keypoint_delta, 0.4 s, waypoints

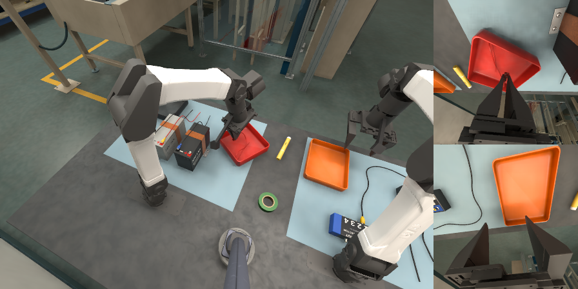R 467 518 352, 2 100 0, -93 2 38, 75. L 66 552 430, 24 95 20, -71 4 70, 9. Camera 634, 0 81 58, 100 0 0

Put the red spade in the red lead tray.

R500500500 L502551522487507471474508484
